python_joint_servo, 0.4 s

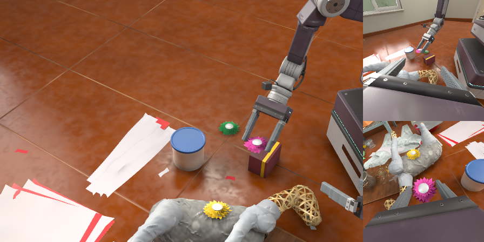R joints 0 55 114 129 42 17, 535 -50 201, 55 52 -66, 64 -77 -8, 76. L joints 48 52 91 52 89 11, 411 270 342, 26 -89 -38, -94 -13 -31, 110. Torso joints 9. Camera 905 931 1287, -10 -72 -69, -98 17 -4
right.servo_j([-0.003, 0.957, 1.997, 2.245, 0.729, 0.297])
right.gripper.move(0.076)
left.servo_j([0.835, 0.909, 1.592, 0.903, 1.552, 0.184])
left.gripper.move(0.110)
torso.move(0.009)

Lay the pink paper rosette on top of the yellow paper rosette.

right.servo_j([-0.189, 1.060, 1.666, 2.307, 0.591, 0.571])
right.gripper.move(0.074)
left.servo_j([0.836, 0.909, 1.591, 0.903, 1.553, 0.184])
